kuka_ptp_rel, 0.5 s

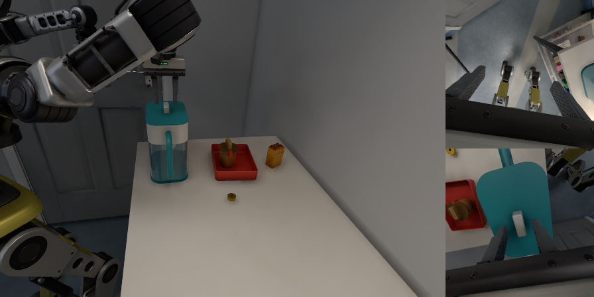R joints -20 125 34 119 -57 83 3, 348 -277 244, 0 0 -100, -64 77 0, 42. L joints 100 28 -80 104 -78 102 -103, 397 77 222, 0 0 -100, 0 -100 0, 110. Torso joints 412. Base. Camera -216 -724 501, 79 35 -51, 44 -89 7

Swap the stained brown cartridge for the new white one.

R: PTP_REL {A1 15.13, A2 -7.31, A3 1.79, A4 6.42, A5 6.67, A6 13.14, A7 4.64}
L: PTP_REL {A1 -0.05, A2 0.02, A3 -0.02, A4 -0.11, A5 -0.03, A6 -0.01, A7 -0.14}
